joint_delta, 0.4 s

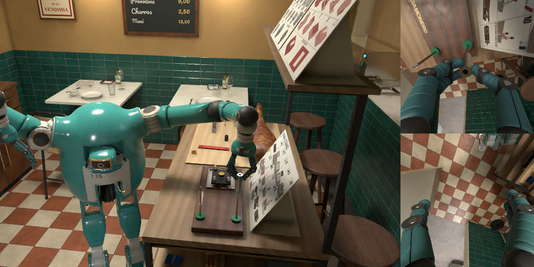R joints 16 130 23 113 137 -94 -53, 301 -321 1194, 0 0 -100, 0 100 0, 126, tips 0 -75 146, 12 74 147, -12 74 147. L joints 99 78 -67 64 -81 107 60, 520 449 1121, -1 -3 -100, 66 75 -3, 11, tips 0 14 145, 12 -14 147, -12 -14 146. Torso joints 472. Base. Camera 1424 -59 1767, -85 32 -42, 35 94 1

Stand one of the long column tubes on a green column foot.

Ri500500500m500500500 L437514499552506436517489t500491497i500509497m500507498
